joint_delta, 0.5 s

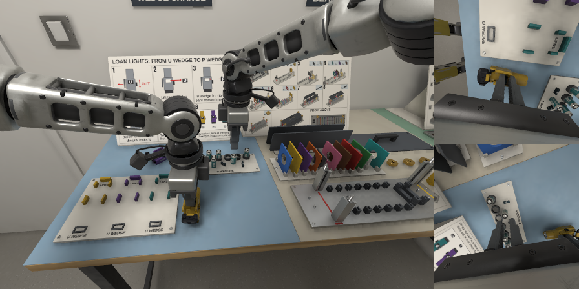R joints 121 6 -144 67 -37 66 129, 544 -104 88, 0 0 -100, -100 10 0, 14. L joints 105 17 -109 101 101 -73 162, 402 22 41, 1 0 -100, 99 -13 1, 10. Torso joints 368. Base. Camera 126 -9 396, 80 -9 -59, -11 -99 0

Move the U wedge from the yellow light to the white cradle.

L504502505497510492494490 B500500500
